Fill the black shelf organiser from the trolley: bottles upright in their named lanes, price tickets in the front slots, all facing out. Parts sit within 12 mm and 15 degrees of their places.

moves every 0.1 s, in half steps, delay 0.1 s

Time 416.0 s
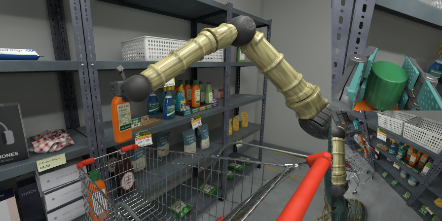C511 R449512450451505587587501549039e579459451

R575496447500446498500e590444574
R575496449500446498500e586458580
R578496450500446498500e583470590
R575494449500444498500
R571496449500446500500
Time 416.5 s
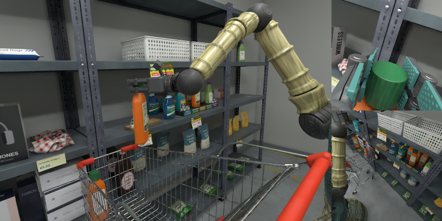C511 R473509434412505546547500589039e604444472

R566496453498452500500
R549496465500464500500
R530498477500476500500
R511500489
hold
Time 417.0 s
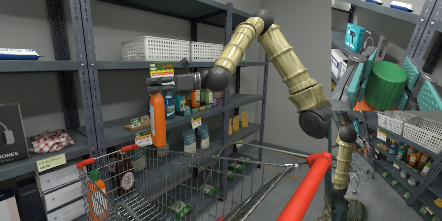C511 R489509423401505509509500600039e617445493

hold
hold
hold
hold
hold
B500500496
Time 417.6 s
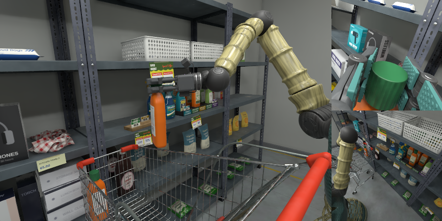C511 R489509423400505508509500600039e617445494

B500500488
R502496500502498500500 B500500479
R502496502 B500500471
R502496502500500500500 B500500463
R502496502 B500500456
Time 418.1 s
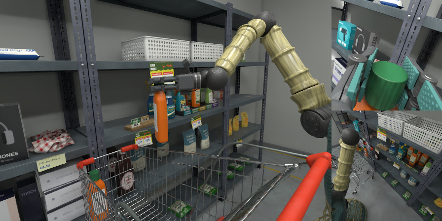C511 R491509435401505514514500599039e623445498

B500500450
B500500443
R504498500 B500500438
R504498500 B500500432
B500500428
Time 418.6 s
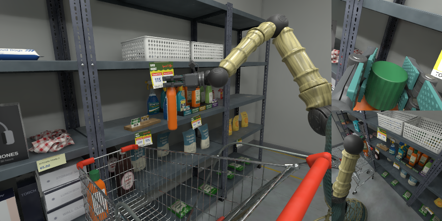C511 R506509481407505536536500593039e646445511

R502496500 B500500425
R502496500 B500500423
B500500420
B500500419
B500500420
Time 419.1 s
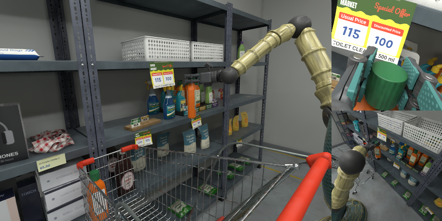C511 R540509533422505562562500578039e682445520

B500500420
B500500422
B500500424
B500500427
B500500431
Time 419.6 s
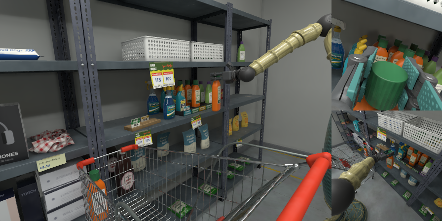C511 R583509570441505581581500559039e721445518

B500500436
B500500442
B500500448
R498498496 B500500455
R496498496 B500500462
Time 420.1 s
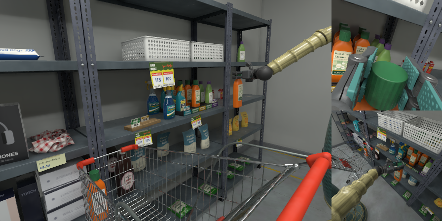C511 R628509591462505592593500538039e750445508

B500500469
B500500477
R498496498 B500500485
R496496498
hold
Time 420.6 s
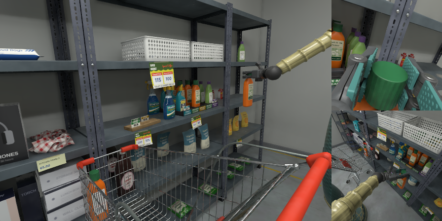C511 R650509597473505596596500527039e761445502

hold
hold
hold
R489496507
R472496521
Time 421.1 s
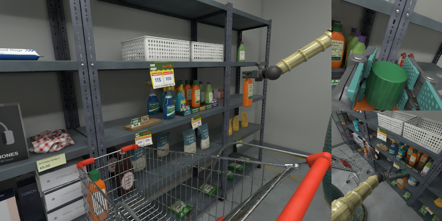C511 R650509597473505596596500527039e761445502

R448498541
R429498559500498500500
R418496570500496500500e424514542
R415496575500494500500e420520544
R413498575500490500500e430528549
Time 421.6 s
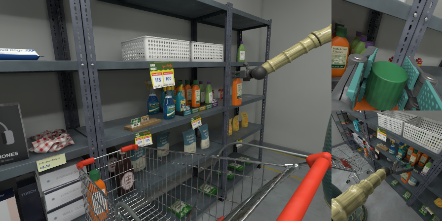C511 R632509612472505596596500528039e746447510

R415502579500488500500e441536554
R417504580502486500500e445542556
R417502580502484500500e443546554
R415500581500488500500e434544547
R417496578500494500500e421544540
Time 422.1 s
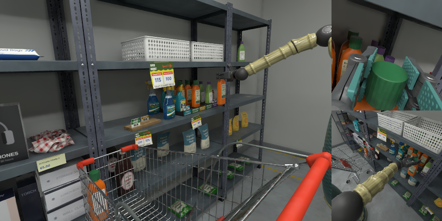C511 R608510635461505592592500539039e727458524

R421496572e419542532
R430496567e420542526
R439494558e427540519
R447494549e435538516
R450494547e439538514
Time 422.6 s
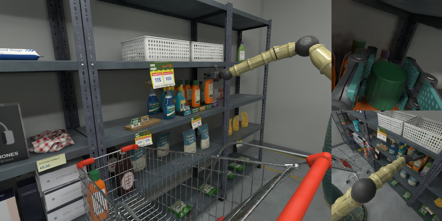C511 R590510653460506591592500540039e705470533

R452494545e441538512
R461494536e451534509
R474494525e464526505
R489494511e482512502
R498492502
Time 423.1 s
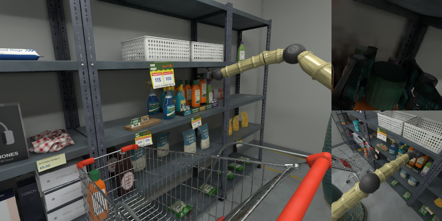C511 R578510665460505591592500540039e691479536

hold
hold
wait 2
R504496498
hold
R504496498
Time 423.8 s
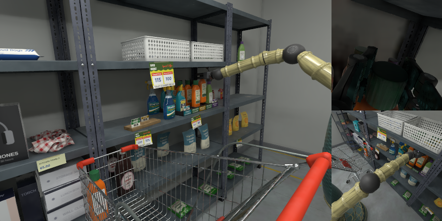C511 R578510665460505591592500540039e690480536

hold
hold
hold
R500500498
R500504498
R500508498
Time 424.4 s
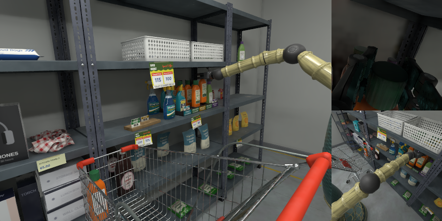C511 R578510665460505591592500540039e691480536

R502508498
R502508498
R502506498
R500506498
R500506498
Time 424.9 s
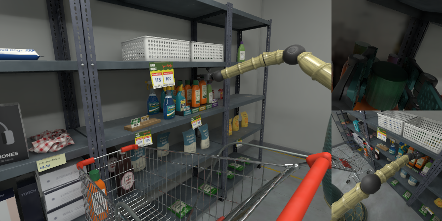C511 R579513665460505591592500540039e691481537

R502506498
R502506498
R500508498
R500508498
R500508498
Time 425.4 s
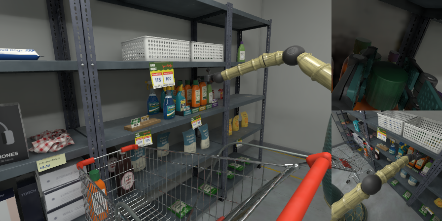C511 R579516665460505591592500540039e691482538

R502508498
R500508498
R500508498
R500508498
R500508498
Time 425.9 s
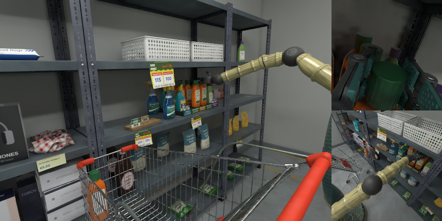C511 R579519665460505591592500540039e692483539

R500504498
hold
hold
R500500498500500500518
hold
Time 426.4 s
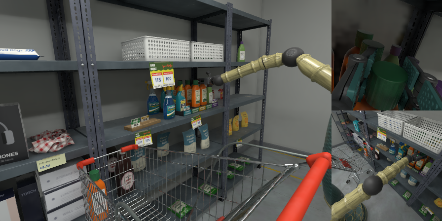C511 R579521665460505591592500540039e692484540

hold
hold
R503500490
R510498475
R522494458
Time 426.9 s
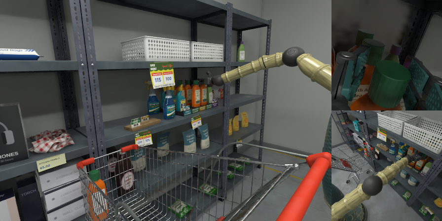C511 R579521663460505591592500540057e692483540

R533496443
R546496435e554450479
R558498436e564450478
R572498433e578452478
R583500422e590452475
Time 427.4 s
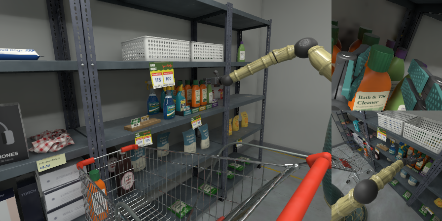C511 R591520647460505591591500540057e706472535

R588496415496508498500e578444458
R590490413490522497500e546430433
R588484411483534494500
R588480411479540494500
R592484413482540496500
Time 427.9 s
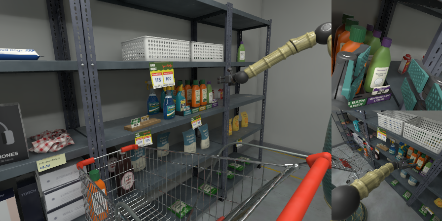C511 R616518623476514596597500524057e723455521

R592490413486532497500
R586496411490524499500
R578496412494518499500
R563498428496512498500
R544500452496508498500
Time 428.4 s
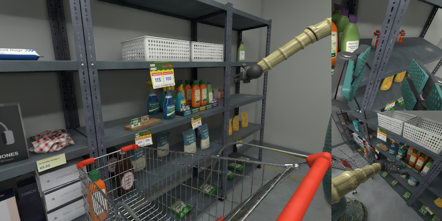C511 R639516599498523597600500502057e732441501

R526502475
hold
R502500498500502500500
hold
hold
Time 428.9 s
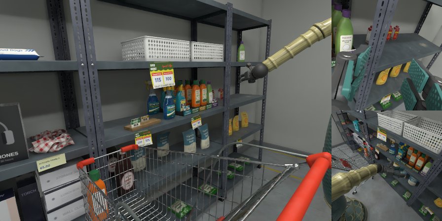C511 R644516594501524597600500499057e736438495

hold
R498500500
hold
R498500500
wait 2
B500500501
B500500506
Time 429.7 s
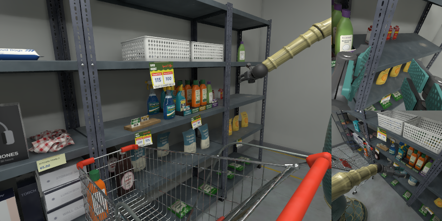C511 R644516594501524597600500499057e735438496

B500500513
B500500521
R496500498 B500500527
B500500534
B500500540
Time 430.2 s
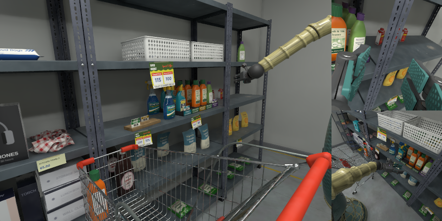C511 R632516591495524597600500505057e729438498

B500500546
R498500498 B500500552
B500500557
R496498498 B500500562
B500500566
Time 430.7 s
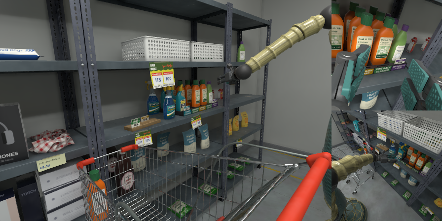C511 R596516576477524594597500523057e709438502

B500500570
R500500498 B500500574
B500500577
B500500579
B500500580
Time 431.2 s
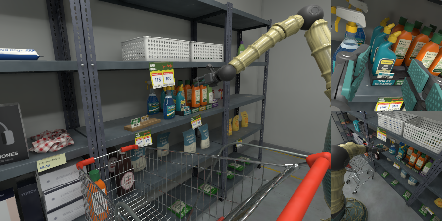C511 R550516542453524585587500549057e678438502

B500500582
B500500582
B500500582
B500500582
B500500581
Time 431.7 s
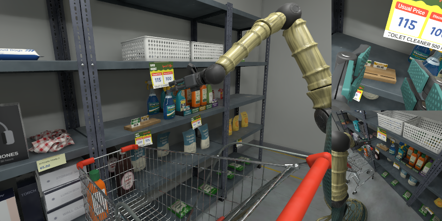C511 R514516495431524568570500571057e646438492

B500500579
B500500576
B500500573
B500500570
B500500566
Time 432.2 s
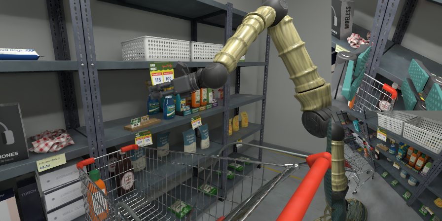C511 R491516430412524542543500590057e619438473

B500500561
B500500557
B500500552
R500500502 B500500545
Re495504509 B500500540
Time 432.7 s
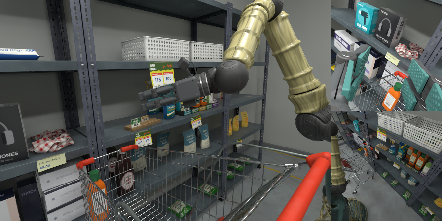C511 R488516386405524522523500597057e603438453

B500500534
B500500527
B500500520
R500498502 B500500513
R500498504
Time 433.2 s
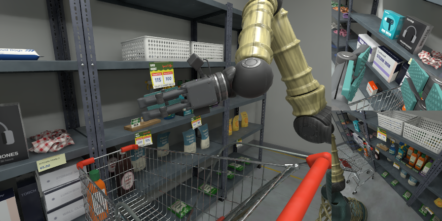C511 R491516359403524509509500600057e595439442

hold
hold
R500500500
hold
hold
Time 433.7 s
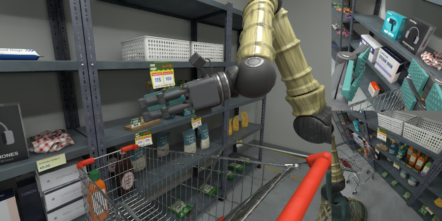C511 R491516356403524507508500600057e595439442

hold
hold
R495504507500492496500
R485508515499484492500
R473516531501470486500
R464522540502456480500
